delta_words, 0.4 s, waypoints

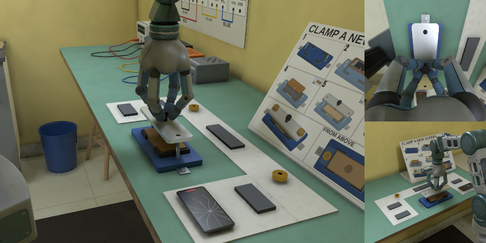R -33 296 763, 0 100 0, 92 0 -38, 17, tips 0 -18 156, 18 0 157, 0 18 157, -18 0 157. Base. Camera 387, 1 39 92, 100 -2 0

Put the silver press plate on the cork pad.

R down 8 close 14t500517491i472500483m500472483r527500483 B500500500
